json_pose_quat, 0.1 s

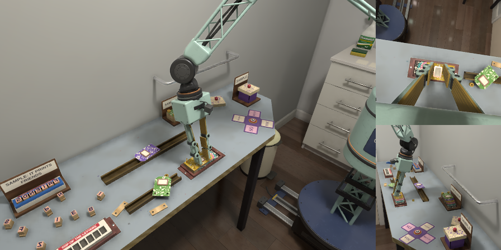R 710 -474 55, 0 30 -96, 100 -1 0, 33. Camera 1249 4 726, -56 -58 -59, -72 69 1
{"arm": {"position": [0.710, -0.474, 0.055], "rotation": [0.104, -0.704, -0.695, -0.107], "gripper": 0.033}}

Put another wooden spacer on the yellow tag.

{"arm": {"position": [0.710, -0.474, 0.058], "gripper": 0.042}}
